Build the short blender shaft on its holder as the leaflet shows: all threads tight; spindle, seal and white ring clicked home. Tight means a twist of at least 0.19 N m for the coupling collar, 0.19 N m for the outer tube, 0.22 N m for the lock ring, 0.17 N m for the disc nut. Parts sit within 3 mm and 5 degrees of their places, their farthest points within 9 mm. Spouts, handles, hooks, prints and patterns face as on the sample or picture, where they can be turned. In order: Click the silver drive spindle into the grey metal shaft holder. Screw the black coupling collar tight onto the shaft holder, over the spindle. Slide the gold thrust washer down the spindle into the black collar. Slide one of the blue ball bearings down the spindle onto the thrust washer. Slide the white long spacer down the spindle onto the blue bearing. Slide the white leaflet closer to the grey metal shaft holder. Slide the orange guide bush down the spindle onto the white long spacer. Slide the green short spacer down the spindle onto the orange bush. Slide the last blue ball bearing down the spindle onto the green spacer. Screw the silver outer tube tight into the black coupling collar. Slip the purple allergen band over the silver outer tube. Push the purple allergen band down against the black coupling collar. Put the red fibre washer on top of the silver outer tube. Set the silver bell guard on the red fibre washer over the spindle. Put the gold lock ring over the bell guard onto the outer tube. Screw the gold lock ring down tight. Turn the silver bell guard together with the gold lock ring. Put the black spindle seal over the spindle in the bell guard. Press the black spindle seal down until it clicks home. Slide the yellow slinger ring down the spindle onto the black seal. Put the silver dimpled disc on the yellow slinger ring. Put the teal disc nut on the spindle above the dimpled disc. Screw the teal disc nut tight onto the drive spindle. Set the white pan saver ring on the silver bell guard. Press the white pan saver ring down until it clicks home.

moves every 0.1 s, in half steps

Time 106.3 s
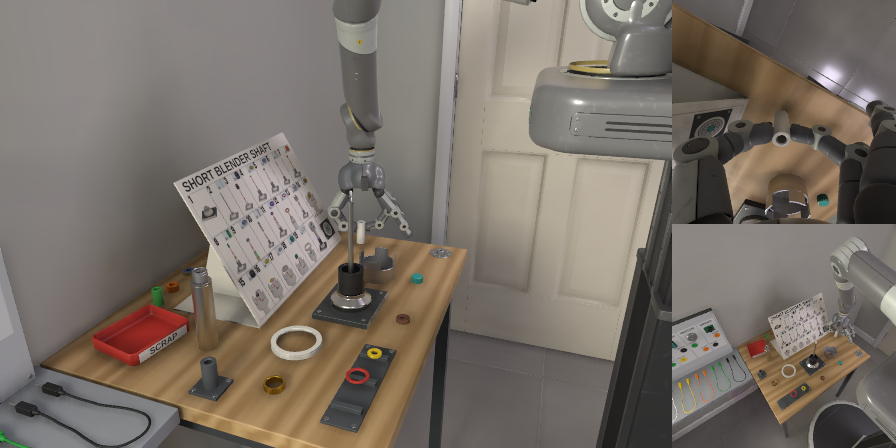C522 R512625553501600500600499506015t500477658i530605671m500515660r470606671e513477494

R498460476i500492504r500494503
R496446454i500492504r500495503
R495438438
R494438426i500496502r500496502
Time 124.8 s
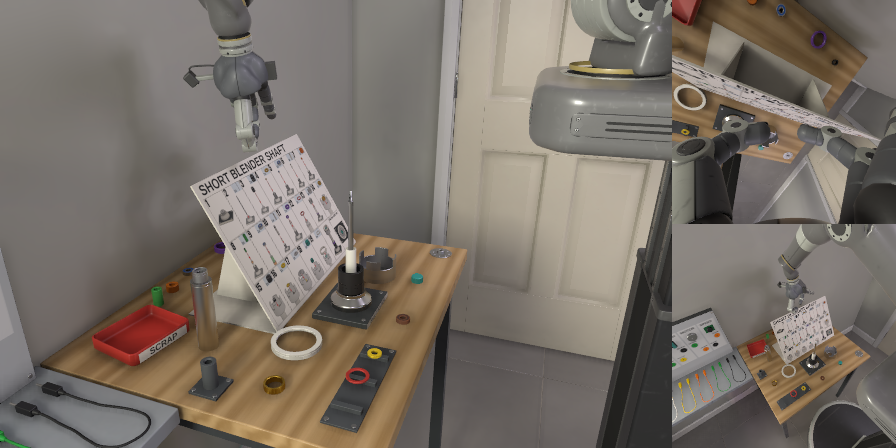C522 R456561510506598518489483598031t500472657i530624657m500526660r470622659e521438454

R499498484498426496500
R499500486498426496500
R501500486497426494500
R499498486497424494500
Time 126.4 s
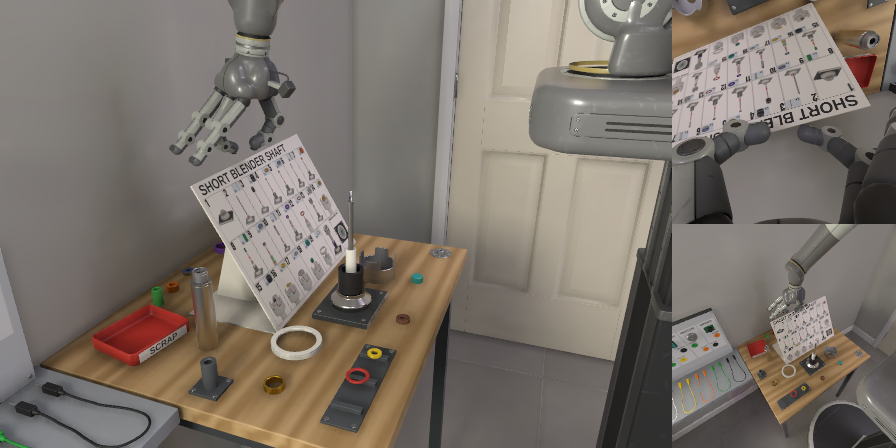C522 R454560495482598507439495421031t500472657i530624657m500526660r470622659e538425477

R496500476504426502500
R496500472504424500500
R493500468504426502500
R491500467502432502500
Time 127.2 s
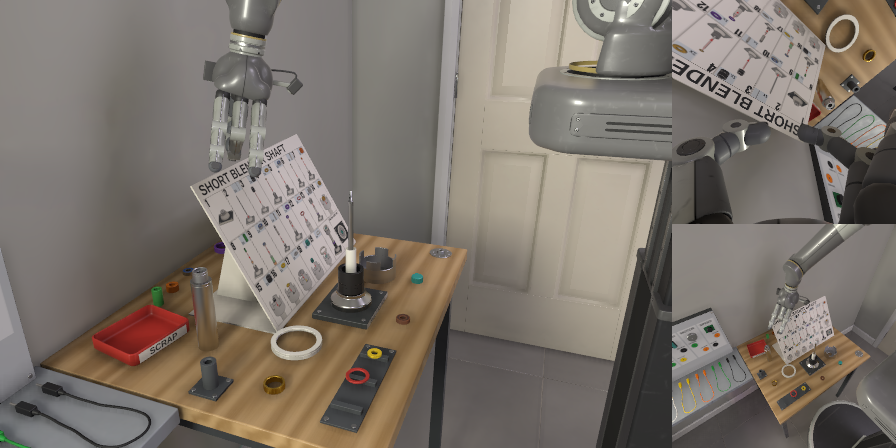C522 R451560483479598494521498402031t500472657i530624657m500526660r470622659e541429490

R500500496500498500500
hold
hold
B501500500
B510500501
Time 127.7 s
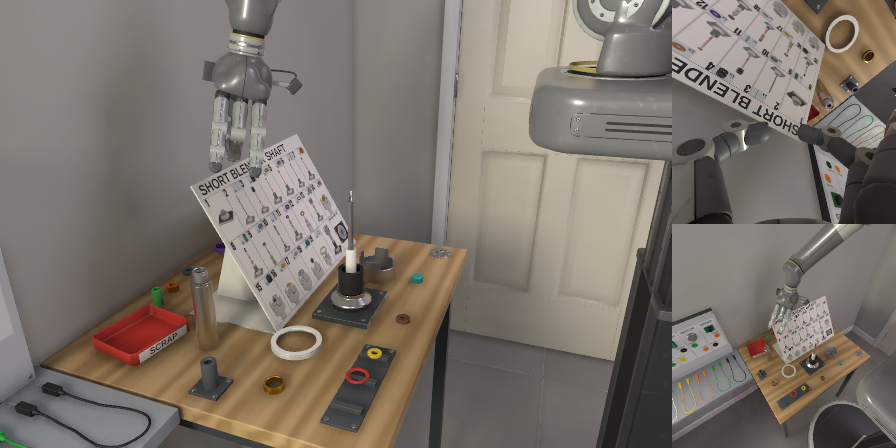C522 R451560482479598494521499402031t500472657i530624657m500526660r470622659e541429490

B524500501
B538500501
B544500501
B541500501
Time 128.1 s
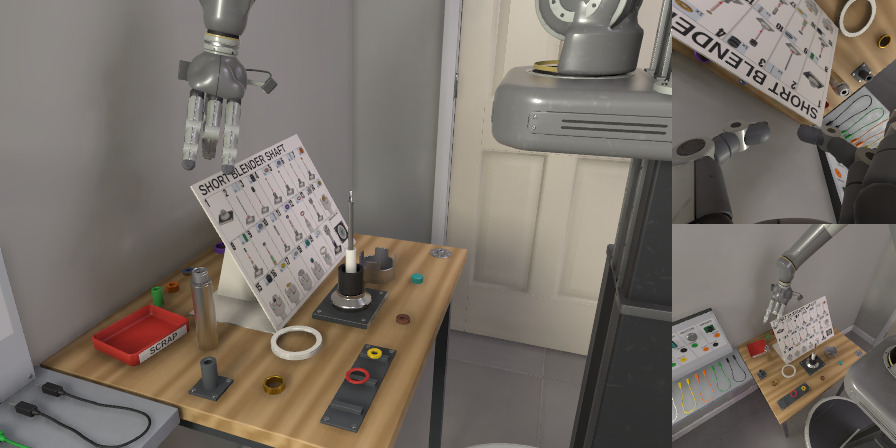C522 R437560488479598494521498402031t500472657i530624657m500526660r470622659e527429495

B530500501
B514500501
hold
hold
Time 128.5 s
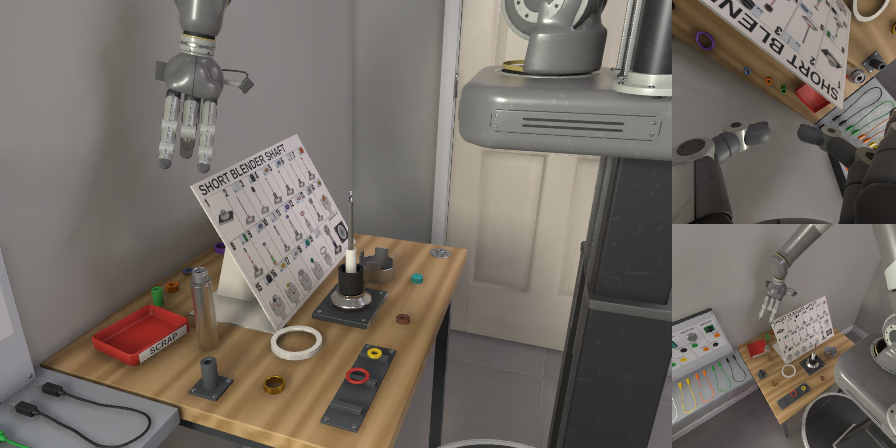C522 R429560490479598494522498402031t500472657i530624657m500526660r470622659e519429498

hold
hold
hold
hold
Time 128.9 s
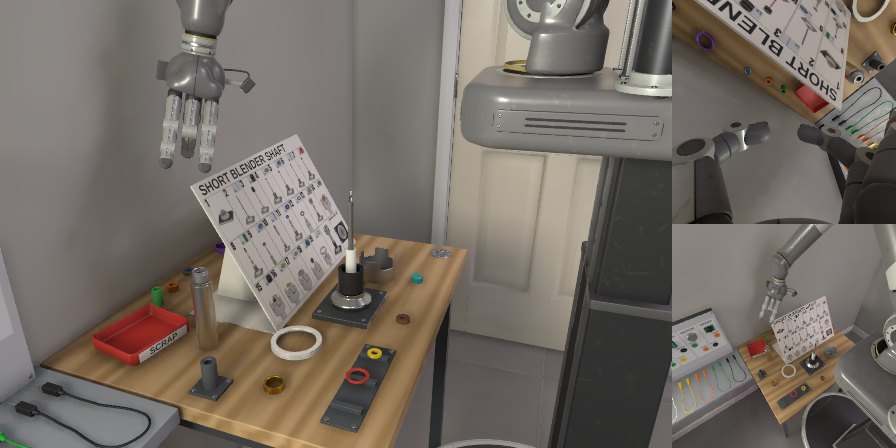C522 R429560490479598494521498402031t500472657i530624657m500526660r470622659e520429498

R492506505
R477514510
R461526515
R450534520
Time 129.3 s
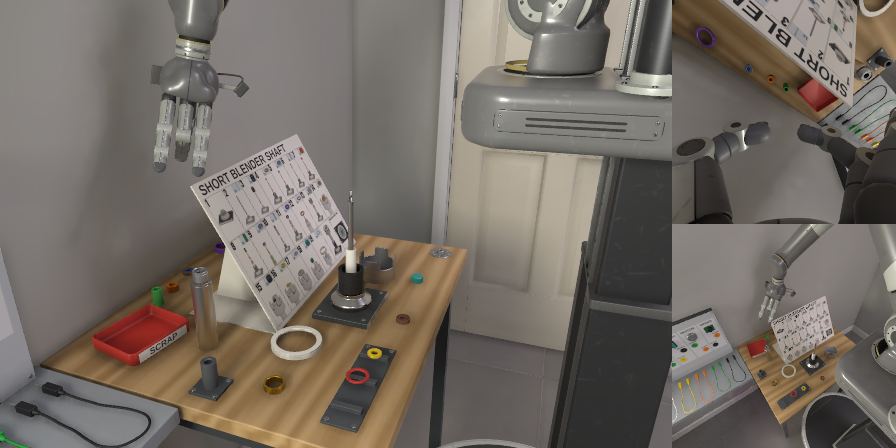C522 R425563492479598494521498402031t500472657i530624657m500526660r470622659e516433500

R444538525
R446542525500502502500
R455552518
R469564513
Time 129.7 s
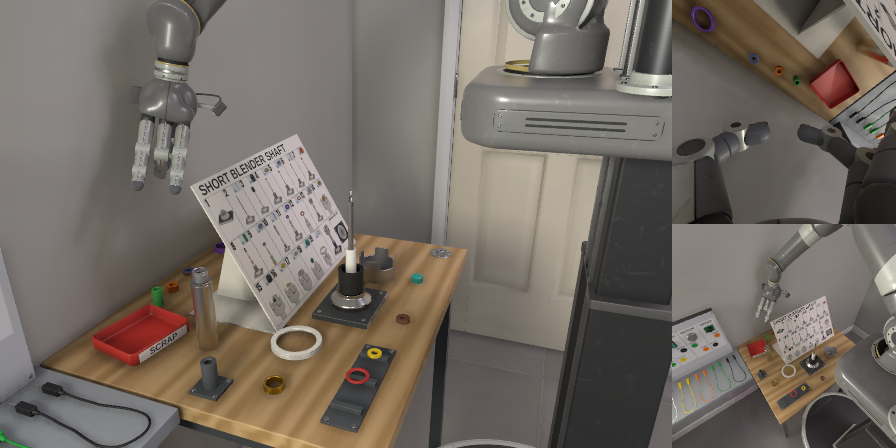C522 R413573496479598493521498402031t500472657i530624657m500526660r470622659e507446502

R485574507
R494580503
R500580500
R502580500
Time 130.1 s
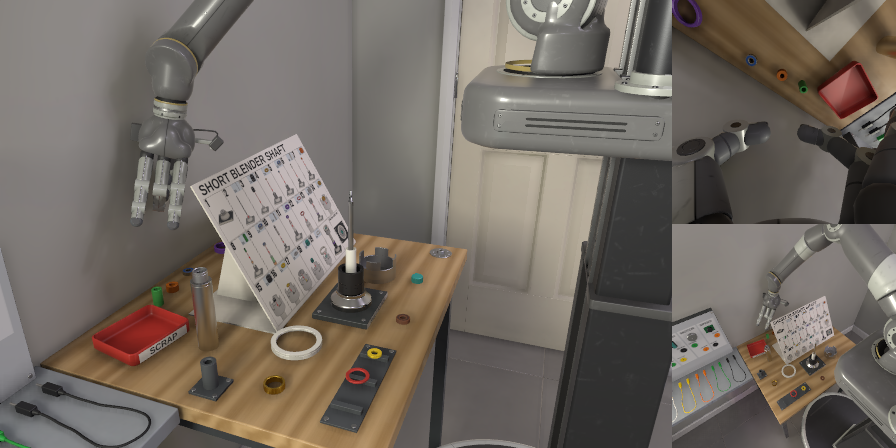C522 R411590498479598494521498402031t500472657i530624657m500526660r470622659e500458503

R502582500
R500582500
R500580502
R500580500
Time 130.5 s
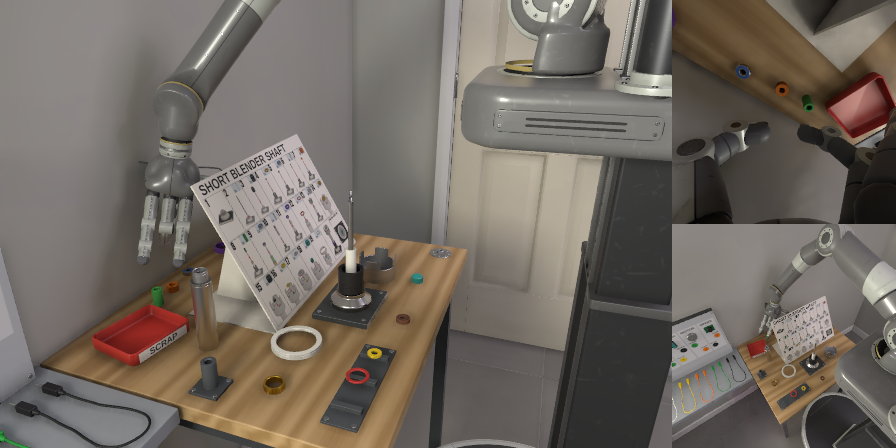C522 R411608498479598494521498402031t500472657i530624657m500526660r470622659e495470504

R502578498
R502574500
R500554502
R500534500
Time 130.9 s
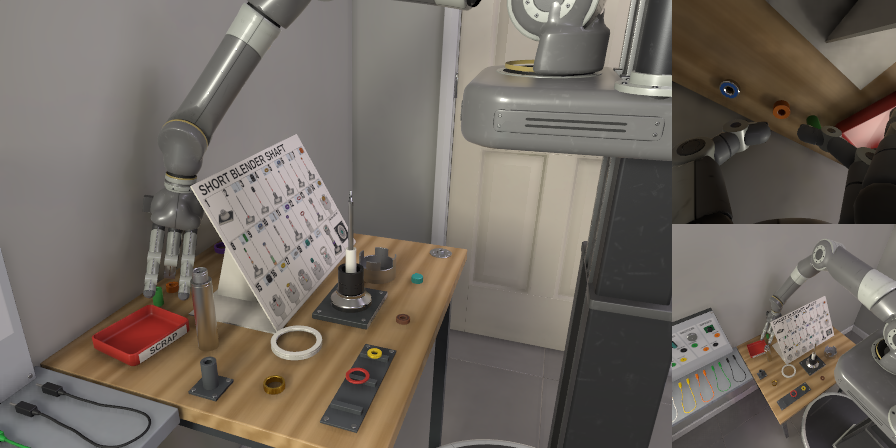C522 R411624498479598494521498402031t500472657i530624657m500526660r470622659e492483504

R500514500
hold
hold
R500500500
hold
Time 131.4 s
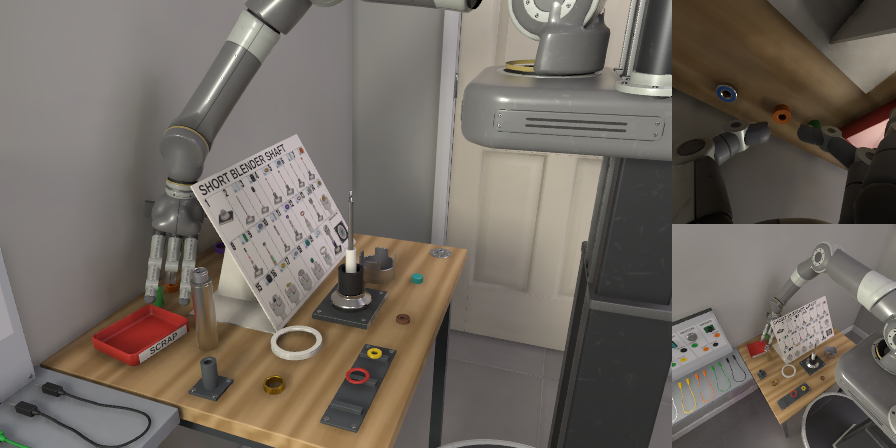C522 R411626498478597494521498402031t500472657i530624657m500526660r470622659e491484503

R498506500
R498512500
R498522498
R500526498
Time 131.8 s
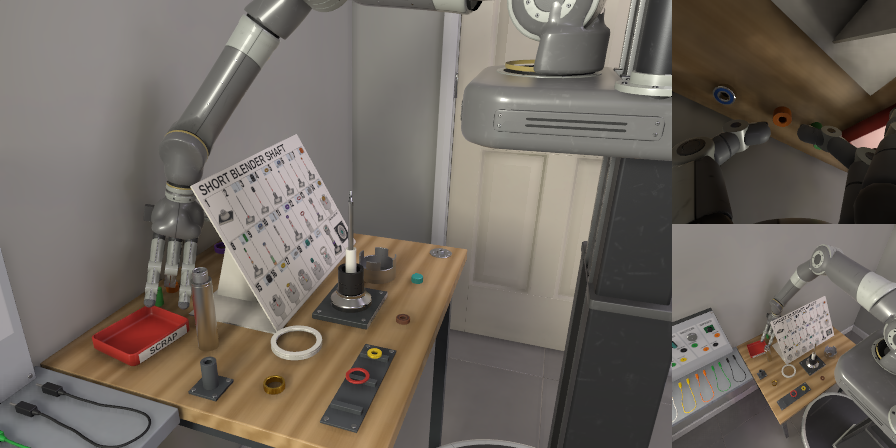C522 R411629498478597494521498402031t500472657i530624657m500526660r470622659e491487503

R500522500
R498512502
R502506500
hold
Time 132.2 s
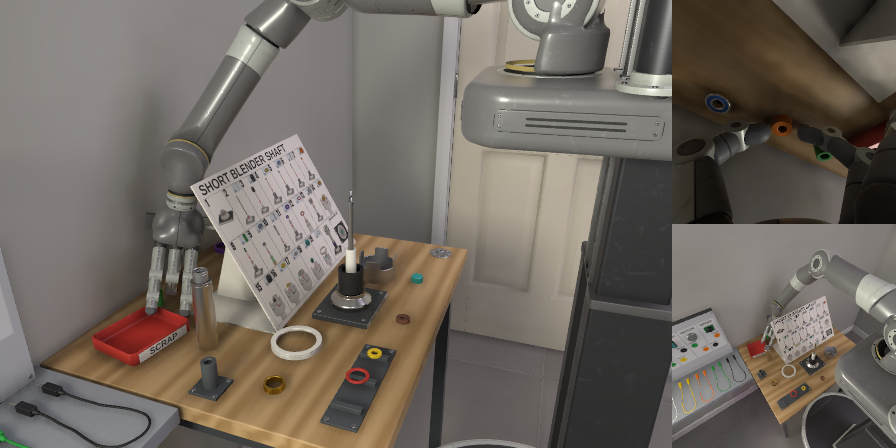C522 R411632498478597494521498402031t500472657i530624657m500526660r470622659e490490503

R500500500
Rt500506500m500496500r500502498
Rm500495500
Rm500495500
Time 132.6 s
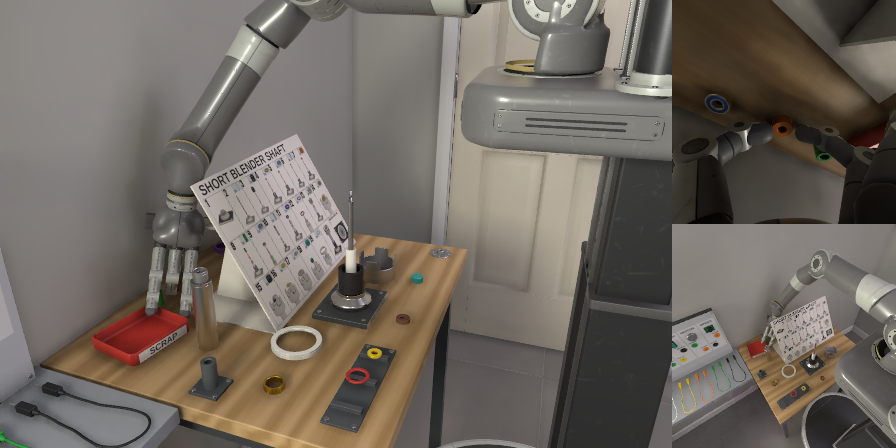C522 R411632498478597494521498402023t500476657i530624657m500522660r470621660e490490503

Rt500503500m500495500r500503497
Rt500502500m500495500
Rt500502500m500495500
Rt500499499i500499501m500498498r500503497
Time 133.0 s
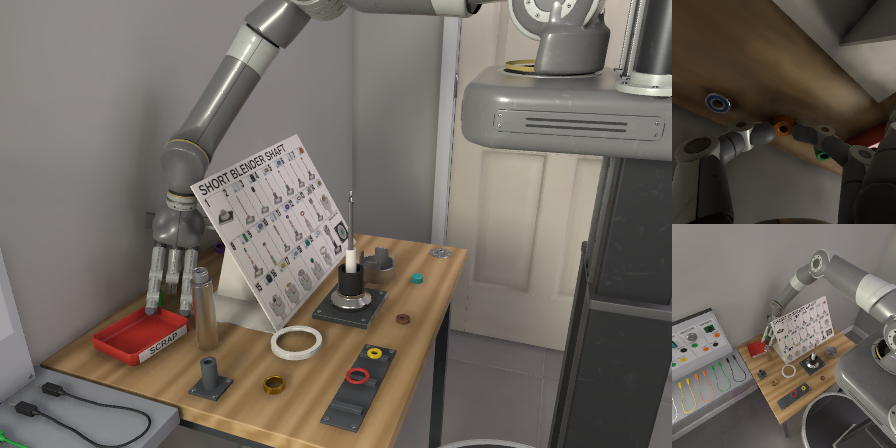C522 R411632498478597494521498402019t500478658i530624657m500519661r470621661e490490503

Rt500501498i500495504m500496497r500500499
Ri500493506r500498502
Rt500503499i500493506m500496499r500497502
Rt500504499i500492506m500495499r500497502
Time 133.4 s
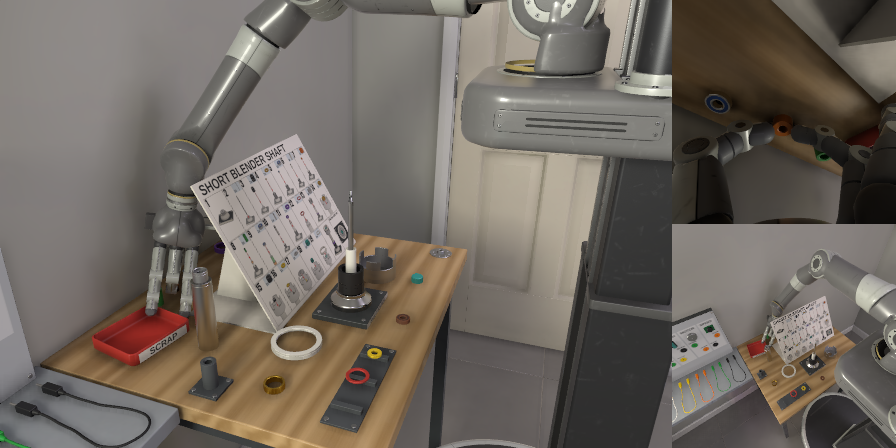C522 R411632498478597494521498402018t500477657i530618663m500518659r470615665e490490503

Ri500492506m500494498r500496503
Rt500505498i500492506r500497502
Ri500492505r500498501
R500500500i500492505r500498501
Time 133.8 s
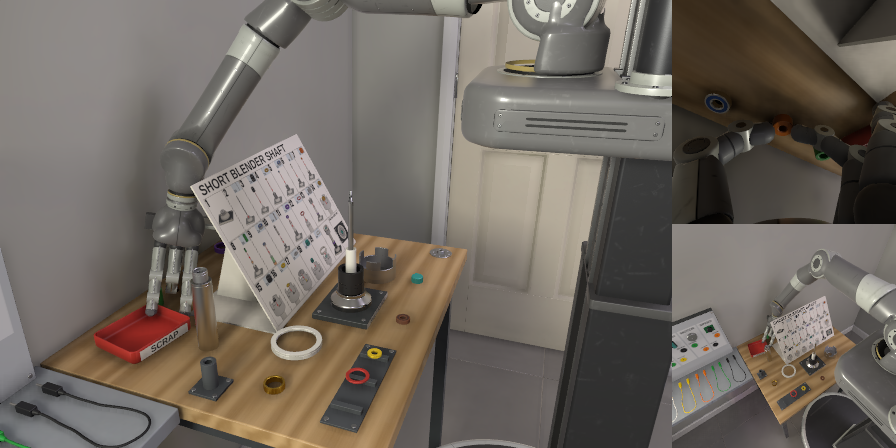C522 R411632497478597493521498402018t500477658i530611668m500518660r470607671e491490503

R500490500
R500480502i500492505r500502499
R498472502i500493504
R500464500
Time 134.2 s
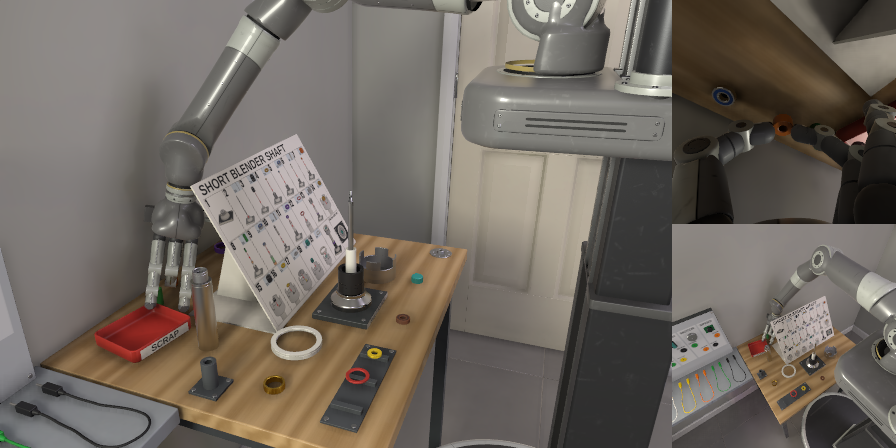C522 R411627498478597494521498402018t500477658i530602673m500518660r470606671e491487503

R500458500
R500456500i500497501
R500454500
R500454500i500496501
